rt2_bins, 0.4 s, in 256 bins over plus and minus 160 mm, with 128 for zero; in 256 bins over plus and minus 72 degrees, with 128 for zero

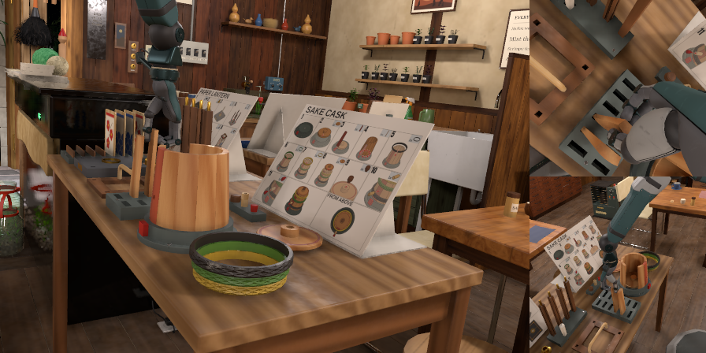R 379 433 165, -58 -18 -80, 76 23 -60, 5, tips 19 56 117, 23 74 98, 5 77 104. Base. Camera 360 -691 323, 26 94 -20, 96 -25 9

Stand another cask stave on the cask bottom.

0 140 102 162 128 128 93 255 128 128 128 128 128 128 128 128 128 128 128 128
